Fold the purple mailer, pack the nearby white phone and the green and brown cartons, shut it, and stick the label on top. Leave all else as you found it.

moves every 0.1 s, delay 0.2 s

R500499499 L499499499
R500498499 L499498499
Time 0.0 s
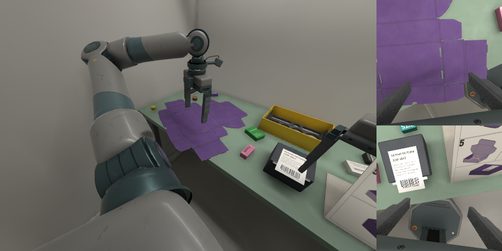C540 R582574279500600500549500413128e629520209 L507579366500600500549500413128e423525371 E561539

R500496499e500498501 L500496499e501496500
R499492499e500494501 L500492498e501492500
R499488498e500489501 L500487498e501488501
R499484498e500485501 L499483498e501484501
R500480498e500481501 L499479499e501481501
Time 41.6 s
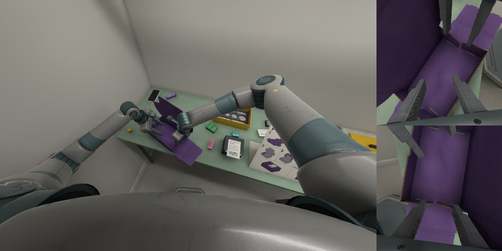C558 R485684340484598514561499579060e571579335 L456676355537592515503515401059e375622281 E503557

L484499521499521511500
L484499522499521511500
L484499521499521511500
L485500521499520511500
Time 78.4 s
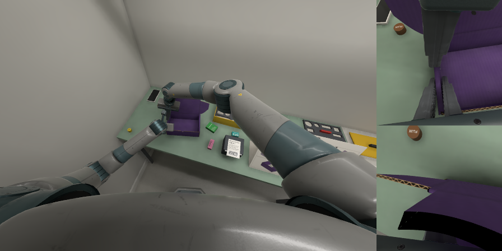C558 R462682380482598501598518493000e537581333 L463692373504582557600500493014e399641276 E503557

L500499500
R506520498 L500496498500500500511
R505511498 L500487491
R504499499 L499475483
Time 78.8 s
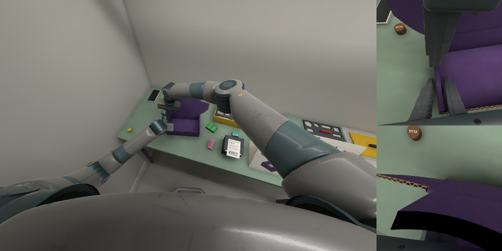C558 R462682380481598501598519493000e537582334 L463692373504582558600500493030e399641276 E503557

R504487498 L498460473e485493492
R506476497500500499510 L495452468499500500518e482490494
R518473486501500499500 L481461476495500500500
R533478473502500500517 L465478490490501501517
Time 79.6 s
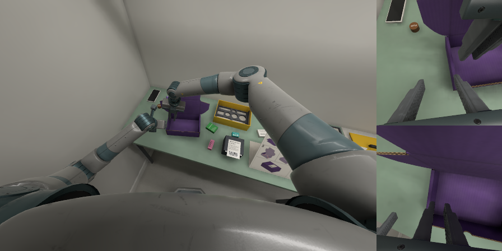C558 R474674371483598504598517493030e553572337 L451677364504588547600500491079e387634274 E503557

R556488455502500499500 L459498541483502502500
R556488455502500499509 L463498544483502502517
R556489456502501500500 L466499548487502501500
R556489456503501500500e554486488 L469500551491501501500
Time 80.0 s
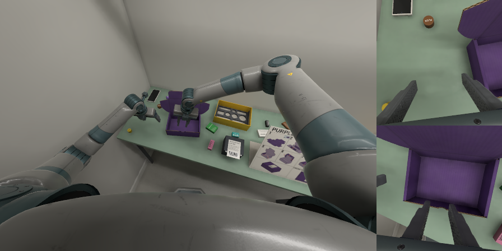C558 R492670357483598508598517493050e574563337 L435677376503596528599500488113e383625286 E503557

R556489456503501500500e553489485 L476505554
R555488456503500499500 L484509556498500501500
R555488456502500499500 L496515557
R554489458502501499500 L506518556
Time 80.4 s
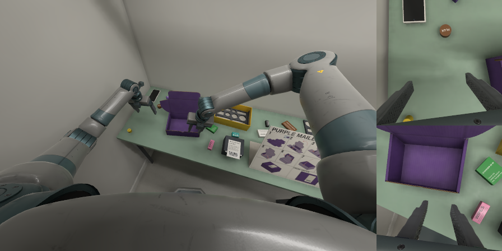C558 R510666342483598512598518493050e593559334 L425678393503598517599499486116e388617301 E503557

R541491468502501500500 L509515541
R524495481 L508508523
L503503507
hold
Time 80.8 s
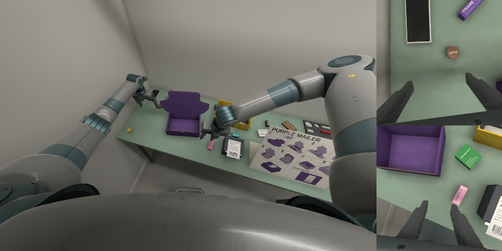C558 R526663330483597515598518493050e610557326 L425683410503599516599499486116e401611315 E503557

hold
R499500499
R500500499
L501499499
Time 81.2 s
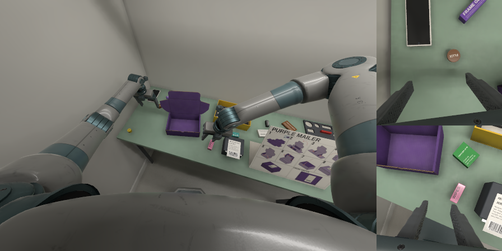C558 R527663329484597515598518493050e613557325 L426684411503599517599500486116e404611317 E503557

L501498498
R500500499
hold
L501499498
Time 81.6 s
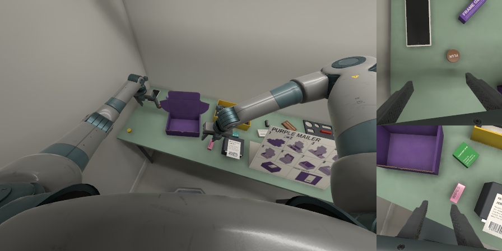C558 R527663329484598515598518493050e613557325 L426684411503599517599500486116e403611317 E503557

hold
hold
hold
B501501499
B508506495
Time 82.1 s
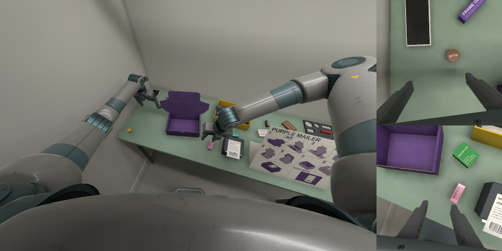C558 R527663329484598515598518493050e613557325 L426684411503599517599500486116e403611316 E503557

R500500499 B519514489
B531521483
B539526478
B543528476
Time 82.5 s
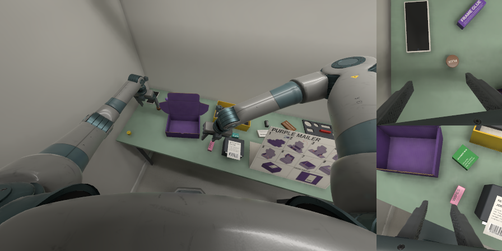C558 R527663331483597516598518493050e612558327 L425683413502598518599500486116e403611317 E503557

B541528477
R501498496 B535524480
B526518485
B514509492
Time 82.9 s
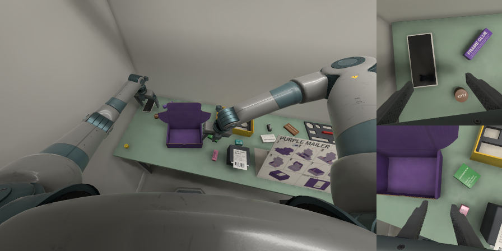C558 R527664329484598515598517492050e614557322 L426684411503599517599499486116e405611312 E503557

hold
hold
hold
hold
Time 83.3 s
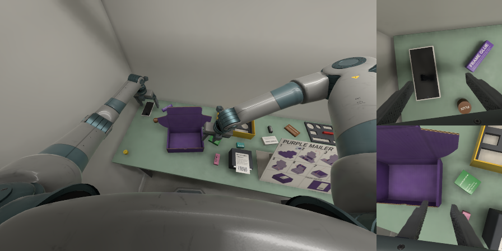C558 R528663328484598515598517493050e613558324 L426684410503599517599500486116e403611315 E503557

hold
L499501501
hold
hold
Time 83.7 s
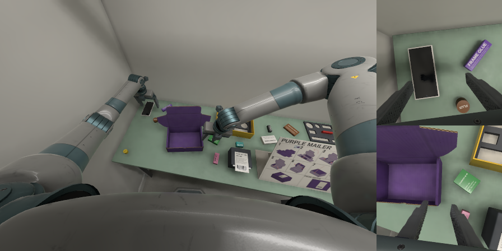C558 R527663329484598515598518493050e613558325 L426684411503599517599500486116e404611316 E503557

hold
hold
hold
hold
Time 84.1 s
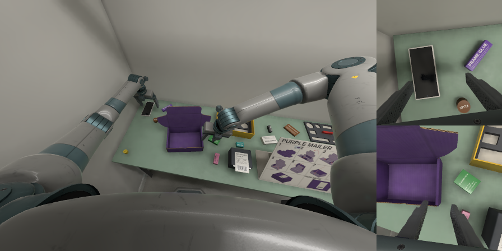C558 R527663329484598515598518493050e613558325 L426684411503598517599500486116e403611316 E503557

L487505506
L477510512
L477510512
hold
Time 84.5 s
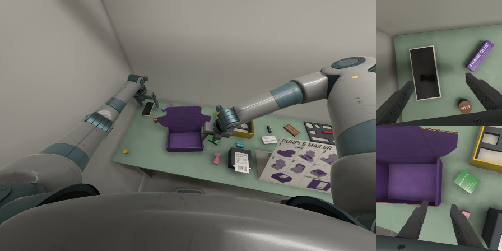C558 R527663329484598515598518493050e613558325 L424685412503599517599500486116e403611317 E503557

hold
hold
hold
hold
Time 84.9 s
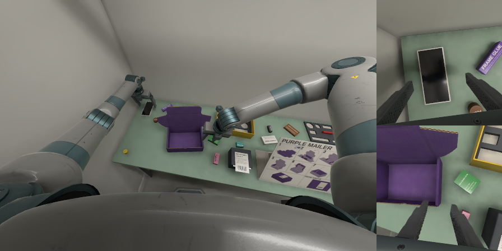C558 R527663329484598515598518493050e613558325 L419687415503599517599499486116e405608319 E503557

hold
L500499499
hold
L500498499
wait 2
L500517502500500500497
L501534505501500500496
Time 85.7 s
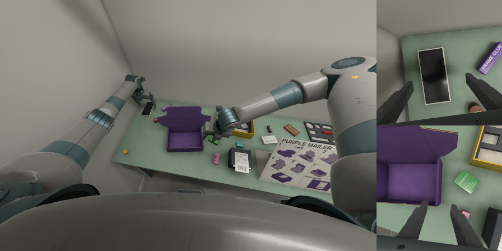C558 R527663329484598515598518493050e613558325 L419687415503599517599500486116e405608319 E503557

L502538505501500500497
L501528503
L500514501
hold
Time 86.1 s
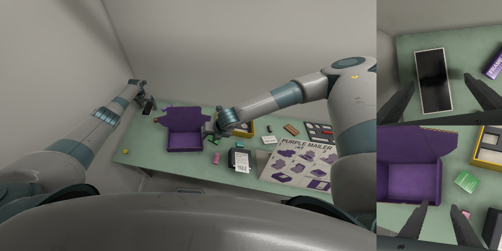C558 R527663329484598515598517493050e613558325 L419697417503598517599499486110e411608322 E503557

hold
hold
L501498498500500500497
L501498498500500500496
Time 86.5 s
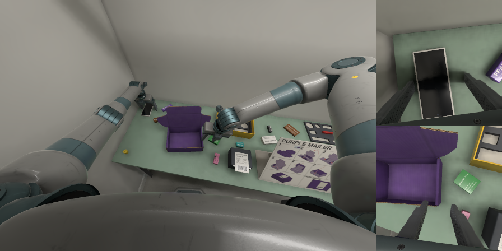C558 R527663329484598515598518493050e613558325 L419699418503598518599500486110e415607324 E503557

L501498498500500500497
hold
L500498497500500500497
hold
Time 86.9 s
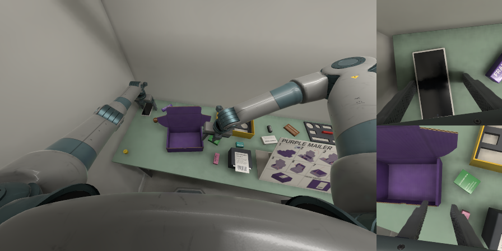C558 R527663329484598515598518493050e613558325 L419699418503598518599500486104e415607324 E503557

L500498497500500500497
hold
L500498498500500500497
hold
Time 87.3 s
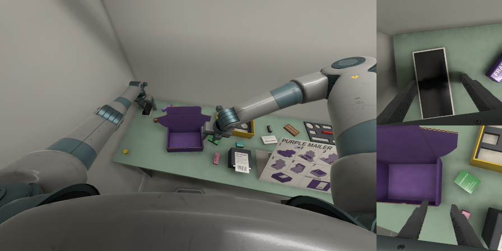C558 R527663329484598515598518493050e613558325 L419699417503598518599500486098e415607324 E503557

L501498498500500500497
hold
L501498498500500500497
hold
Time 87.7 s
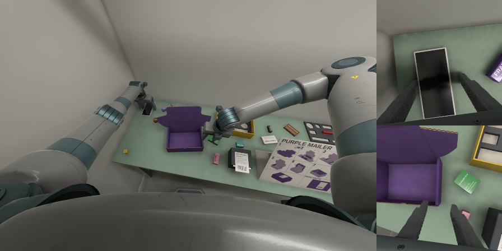C558 R527663329484598515598518493050e613558325 L419699417503598517599500486092e415607324 E503557

L500498498500500500497
hold
L501498497500500500497
hold
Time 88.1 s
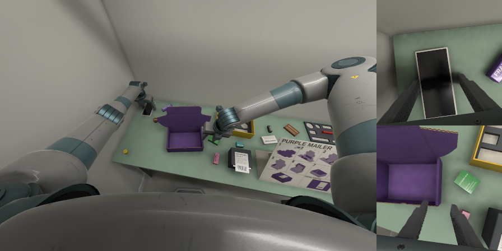C558 R527663329484598515598518493050e613558325 L419699418503598517599500486086e415606324 E503557

L501498497500500500497
hold
L500498498500500500497
hold
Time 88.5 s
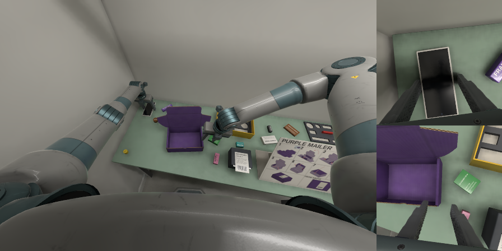C558 R527663329484598515598518493050e613558325 L419699417503598517599500486080e415607324 E503557

L500498498501500500497
hold
L500498497500500500497
hold
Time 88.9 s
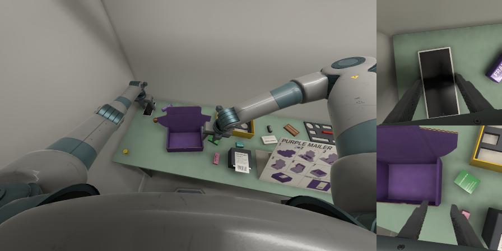C558 R527663329484598515598518493050e613558325 L419699417503598517599500486074e415606324 E503557

L500498498500500500497
hold
L501495498
L502482495
L503466492
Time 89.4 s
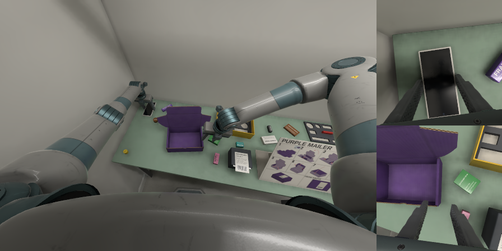C558 R527663329484598515598518493050e613558325 L419700417503598517599500486072e415607324 E503557

L509455487
L520451483
L523461485
L517476490
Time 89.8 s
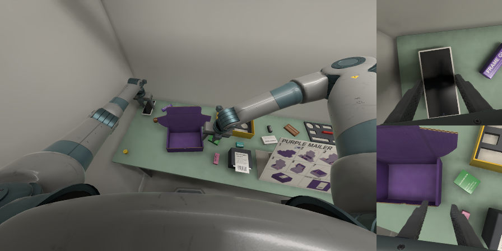C558 R527663329484598515598518493050e613558325 L420691415502598518599500486072e408609319 E503557

hold
L502496498
hold
hold
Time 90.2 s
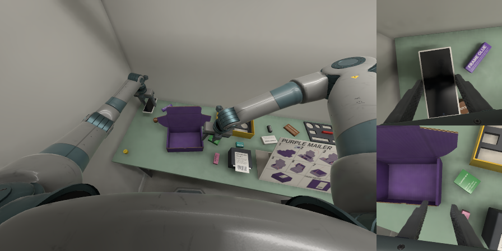C558 R527663329484598515598518493050e613558325 L426682412502598518599500486072e404611317 E503557

hold
hold
B498497503
B492489510
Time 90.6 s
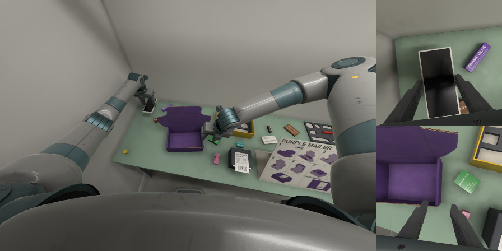C558 R527663329484598515598518493050e613558325 L426682412503598517599500486072e404611317 E503557

B483477520
B475466528
B470457535
B466452540
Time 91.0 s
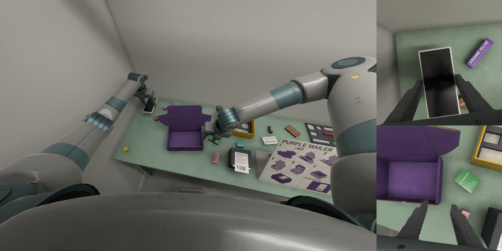C558 R528663328484598515598517493050e614557323 L427683411503599517599499486072e406610315 E503557

B464450543
B465450542
B468454539
B473461534
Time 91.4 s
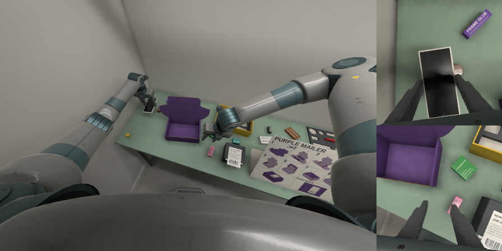C558 R527663329484597515598518493050e613558325 L426681412503598518599500486072e404611317 E503557

B479470527
B486479518
B493491508
hold
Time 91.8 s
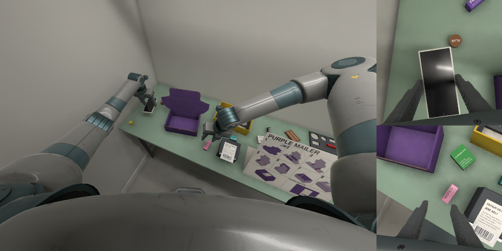C558 R527663330483597515598518493050e612558326 L426681413503598518599500486072e403611318 E503557

hold
hold
hold
hold
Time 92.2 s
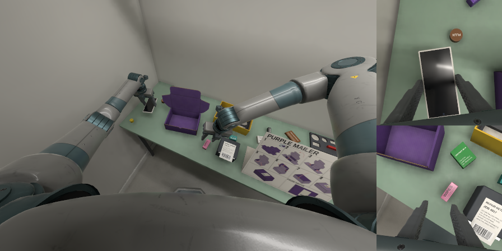C558 R527663330484598515598518493050e613558325 L426682412503598517599500486072e404610317 E503557

hold
hold
hold
hold
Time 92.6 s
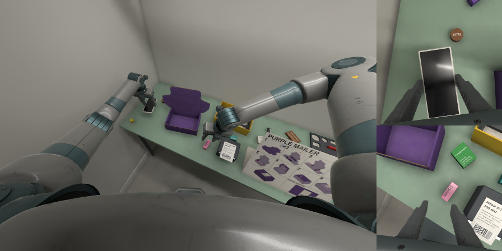C558 R527663329484597515598518493050e613558325 L426682412503598518599500486072e404611317 E503557

hold
hold
hold
R506507511503493499506 L505494486500508500500
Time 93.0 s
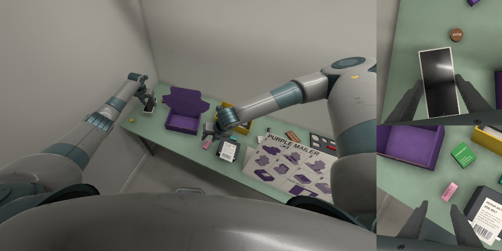C558 R527663329484598515598517493050e613558325 L426682412503598517599500486072e404610317 E503557

R512514524506485498513 L509491474500515500500
R517520534508479498500e510506493 L512489463501521500500
R518521536509477498506e512511491 L514489460501523500500
R519522536509477497500e514517489 L515489460501524500500
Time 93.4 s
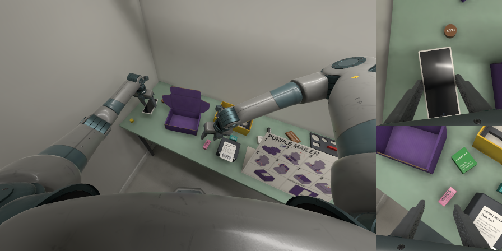C558 R529666334483597517599516503063e613558324 L428680407504598517597500476072e401612314 E503557

R519522536509478497506e511515491 L517489461500524500500
R519522537509478497500e508513493 L520490463500524500500
R518522537509477497500e507514493 L524492465500524500500
R518522537509477497500e505515494 L527493467500524500500
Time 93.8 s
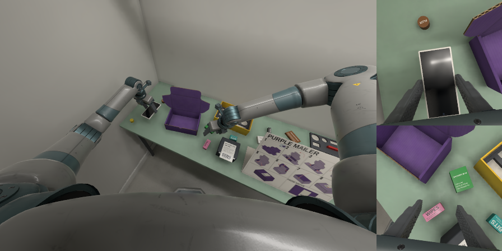C558 R535674347481596522595512530075e617562322 L433677395509598517587501451072e392615306 E503557

R517522537509477498500e504517494 L530495470500524500500
R516526536509479498500e498516498 L533496472500524501500
R513527533509481498500 L535497475500524501500
R508521522506487498500 L536497477500524500500
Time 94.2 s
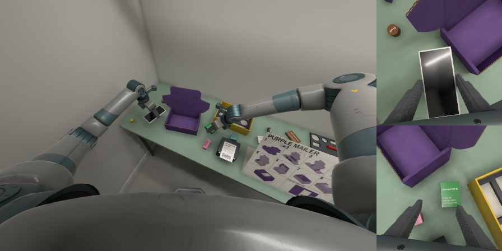C558 R541682360477594525583505555075e620566319 L442675384512598514570501429072e388616302 E503557

R504510512 L536498478500524500500
L537498480500524500500
L539498482500523500500
R500499499501500500500 L540498485500523500500
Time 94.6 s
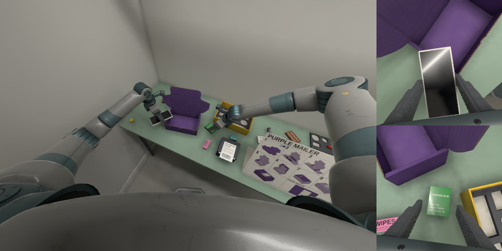C558 R543689367475593527574500567075e618569320 L454675377515598511548502412072e390617303 E503557

L541498488500523500500
L541498494501524500500
L541498499501524500500
L541499504501524500500
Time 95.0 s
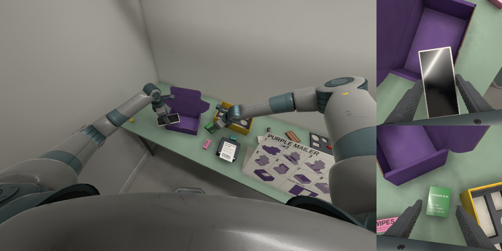C558 R543688367475593528574500567075e618570320 L467675372517598506522502403072e395617306 E503557

L541498508500523500500
L541498509500523500500
L538498510501522500500
L527498507501516500500
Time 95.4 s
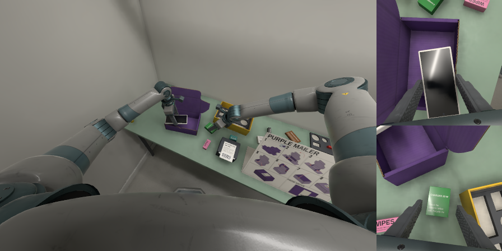C558 R543689367475593528574500567075e618570320 L481675374518598502494503400072e405616313 E503557

hold
hold
hold
hold
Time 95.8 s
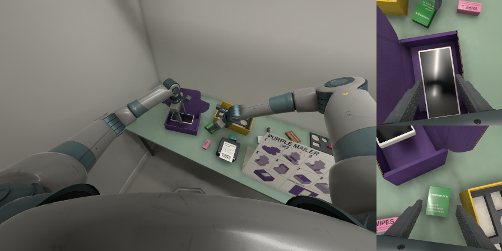C558 R543689367475593528574500567075e617570319 L489675377517598499477503403072e414613319 E503557

hold
hold
R499499498 L499499499
hold
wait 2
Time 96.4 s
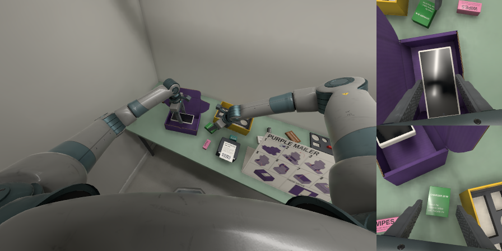C558 R543689367475593528574500567075e618570320 L489675377518598499477503403072e415613319 E503557

R502505495500499500500 L499518501
R504512492499499500497 L500538505
R502520495 L500554506
R498525501500499500497 L500555508
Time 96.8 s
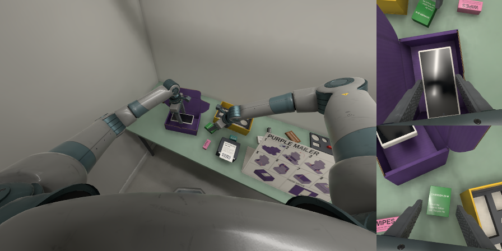C558 R543689366475593528574500567075e618570320 L489678377518598499477503403072e415613319 E503557

R494524505 L500545505
R494519504500500500497 L499530502
R496510502 L500514500
R498504500500500500497
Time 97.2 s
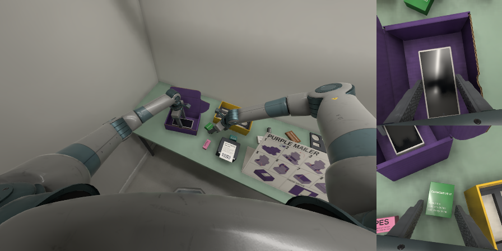C558 R543698367474593527573500568067e615575319 L489696379518598499477503403072e421618316 E503557

hold
hold
hold
R499499499501500500497 L499499499500500500512
R499499499501500500496
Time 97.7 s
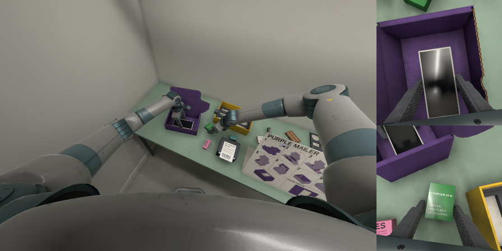C558 R542700367474593527573500568064e613577320 L489698380518598499477503403072e422619316 E503557

R499499498500500500497
hold
R500499499500500500497
hold
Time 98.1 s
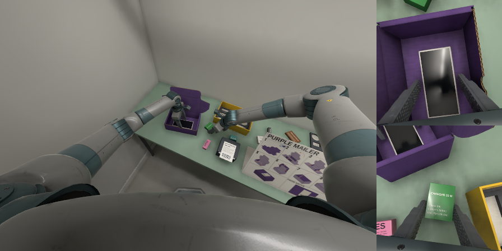C558 R542700367474593527573500568058e614578320 L489698380518598499477503403084e422619316 E503557

R500499499500500500497
hold
R499495499500501500500 L500496499
R495478499500504500500 L500479498
R489459500500508500500 L499459497
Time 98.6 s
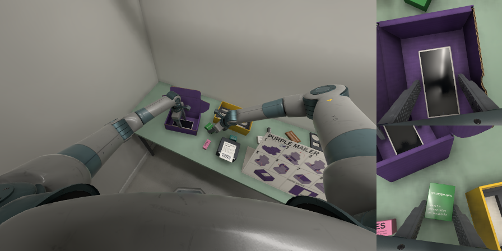C558 R542700367474593527573500568055e613577320 L489698380518598499477503403084e422619316 E503557

R480446502500513499500 L499444497
R471444502500518499500 L495440496500500499500
R462447504500520500500 L480451497501500496500
R456453505500522500500 L462464499501501493500
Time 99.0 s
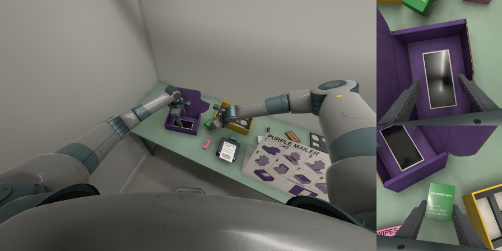C558 R538687368478593530580500560055e615573320 L489685379518598500477504403084e418617317 E503557

R449462507500522500500e459495523 L448474500502501491500
R443471506500522500500e447501525 L442478501502501490500
R439481507501522500500e439508524 L441480500502501490500
R438489507501522500500e434513521 L441479500502501490500
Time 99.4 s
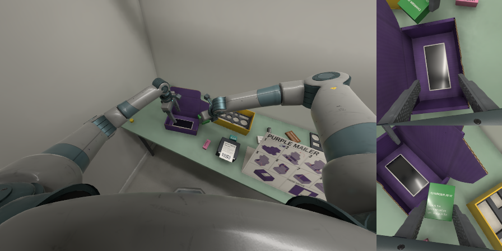C558 R524672370486593534592500538055e607569326 L477673379525597501477507403084e405613316 E503557

R438496507501522500500e428516518 L442479500503501490500
R438500507500522500500 L442479500503501490500
R438504507500522500500 L443478500503501490500
R438508507500522500500 L446480500502501491500
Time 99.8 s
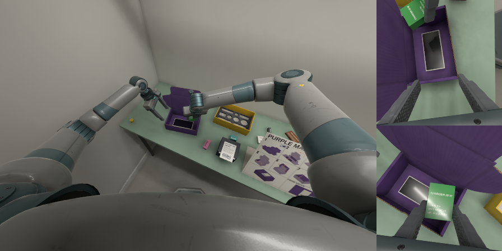C558 R503669373495593537599500513055e587572333 L458667379536593504477513404084e387610307 E503557

R440513507501522500500 L462485500
R444515506501521501500 L481492499501500497500
R462512504501514501500
R481506502 L501498499
